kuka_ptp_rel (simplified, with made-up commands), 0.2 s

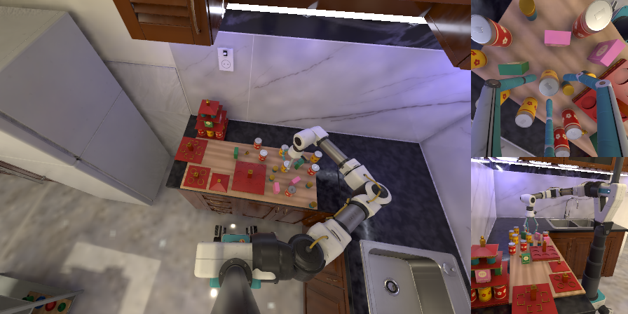R joints 71 60 -80 89 -100 84 113, 527 -327 112, 0 0 -100, -10 100 0, 67, tips 0 -39 200, 35 20 199, -34 19 199. Torso joints 481. Base. Camera 41 -9 1136, 46 2 -89, 2 -100 -1

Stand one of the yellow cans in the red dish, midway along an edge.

PTP_REL {A1 -0.77, A2 -0.22, A3 -0.16, A4 -0.40, A5 -0.38, A6 -0.87, A7 -0.09}
GRIP(57.8)
SET_thumb({thumb_x 0.0, thumb_y 2.7, thumb_z 0.0})
SET_index({index_x -2.3, index_y -2.1, index_z 0.0})
SET_middle({middle_x 2.1, middle_y -0.3, middle_z -0.1})
